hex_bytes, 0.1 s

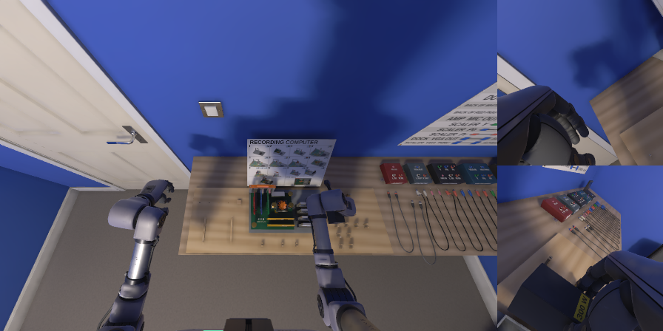R 414 793 146, 1 100 0, 100 -1 -1, 34, tips 15 23 124, 23 72 126, 5 72 125, -12 43 55, -28 40 51. L -330 680 172, 0 100 0, 3 0 -100, 21, tips 15 -29 125, 22 -65 125, 5 -64 125, -11 -40 66, -27 -37 59. Base. Head 0 66. Camera 926, 0 91 41, 100 0 0

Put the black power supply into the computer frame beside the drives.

7E475C82B800800800CD3800800800800800800800800800800800800800800800800800800800800800C91800800800800800800800800800800800800800800800800800800800800
